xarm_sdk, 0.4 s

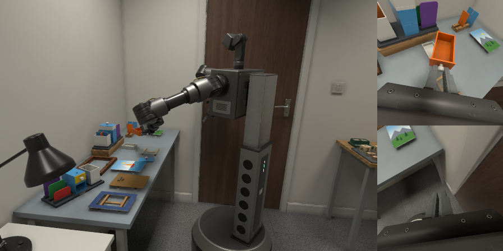R 470 -278 885, 56 15 -82, 26 -97 0, 8. L 552 317 888, 76 -13 -64, -18 -98 0, 14. Base. Camera -641 1338 1397, 60 -75 -28, -78 -63 3
right.set_servo_cartesian([470.4, -277.6, 885.1, -179.9, -35.1, 15.0])
right.set_gripper_position(63)
left.set_servo_cartesian([551.8, 317.1, 888.2, -179.8, -50.1, -10.3])
left.set_gripper_position(112)
base.move(0.0, 0.0, 0.0)

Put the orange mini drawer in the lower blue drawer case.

right.set_servo_cartesian([471.3, -275.5, 884.9, -180.1, -35.0, 15.1])
right.set_gripper_position(70)
left.set_servo_cartesian([551.1, 319.0, 887.8, -179.9, -50.2, -10.2])
left.set_gripper_position(4)
base.move(41.1, 4.1, 11.9)
